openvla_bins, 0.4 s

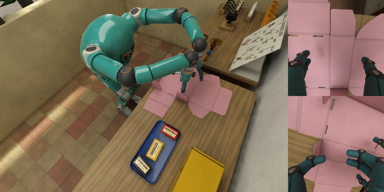R 234 -64 862, 8 46 88, 18 -88 44, 46, tips 0 -32 130, 12 31 131, -12 31 131. L 304 -138 934, 7 53 85, 85 42 -33, 126, tips 0 75 145, 12 -74 147, -12 -74 147. Base. Camera 785, -6 -53 -84

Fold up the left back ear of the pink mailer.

124 123 127 123 104 90 184 128 108 140 128 148 140 128 148 140 134 123 130 124 158 172 208 128 116 128 128 140 129 128 141 128 128 128 128
